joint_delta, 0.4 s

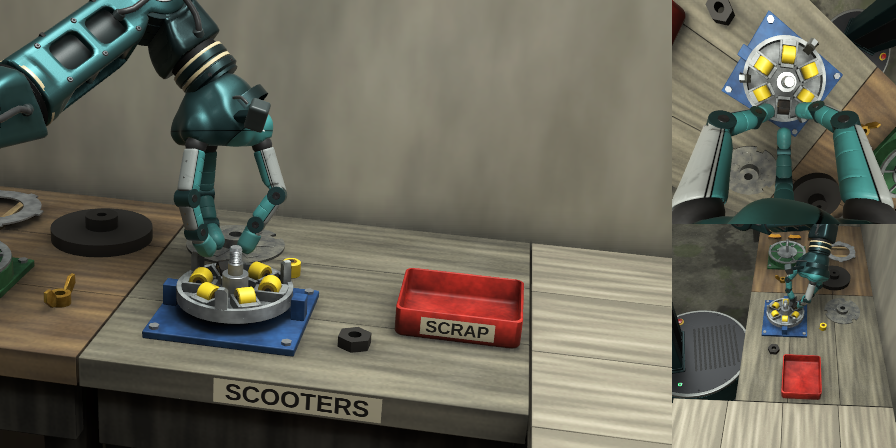R joints 39 40 71 -45 -95 -139, 391 -394 64, -30 -3 -95, 12 99 -7, 28, tips 0 -22 153, 21 12 153, -18 10 150. Torso joints 643. Base. Camera -639 -407 489, 93 -9 -37, -8 -100 5

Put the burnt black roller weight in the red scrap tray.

R500500500500500500486t500501500i498498500m517491491 B500500500
